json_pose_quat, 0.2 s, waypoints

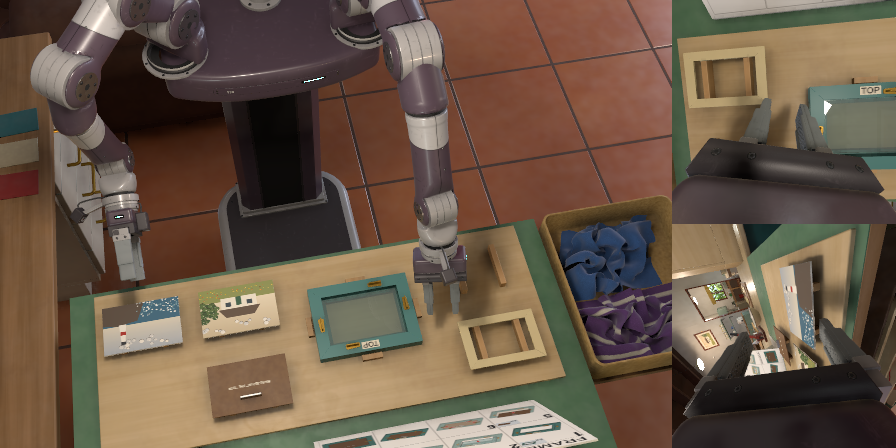R 431 -343 98, 90 -1 -44, -44 0 -90, 94. L 610 227 86, 46 3 -89, -23 -96 -14, 36. Base. Camera 1215 -93 1509, -50 10 -86, 20 98 -1
{"right": {"position": [0.431, -0.343, 0.098], "rotation": [0.373, -0.598, 0.602, -0.375], "gripper": 0.094}, "left": {"position": [0.610, 0.227, 0.086], "rotation": [0.044, -0.963, 0.128, -0.232], "gripper": 0.036}, "base": [0.000, 0.000, 0.000]}

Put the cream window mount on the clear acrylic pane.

{"left": {"position": [0.619, 0.247, 0.083], "rotation": [0.024, -0.964, 0.066, -0.257]}, "base": [0.000, 0.000, -0.001]}
